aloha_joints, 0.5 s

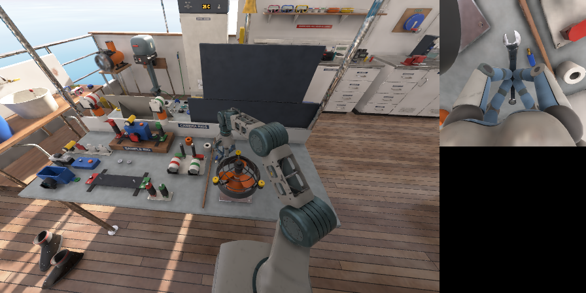R joints 19 -55 50 63 0 67 19, 623 244 69, 0 0 -100, 95 30 0, 9, tips 0 -15 155, 14 0 155, 0 13 155, -14 0 155. Torso joints 578. Base. Head 9 45. Camera 21 176 733, 70 11 -71, 16 -99 0
[0.330, -0.961, 0.874, 1.100, -0.003, 1.162, 0.332, 0.06, 0.000, -0.015, 0.155, 0.014, 0.000, 0.155, 0.000, 0.013, 0.155, -0.014, 0.000, 0.155, 0.578, 0.000, 0.000, 0.000, 0.162, 0.785]

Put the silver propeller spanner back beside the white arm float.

[0.239, -0.850, 0.730, 0.958, -0.013, 1.451, 0.322, 0.00, 0.000, -0.001, 0.147, -0.008, 0.000, 0.141, 0.000, -0.009, 0.141, 0.008, 0.000, 0.141, 0.578, 0.000, 0.000, 0.000, 0.162, 0.785]
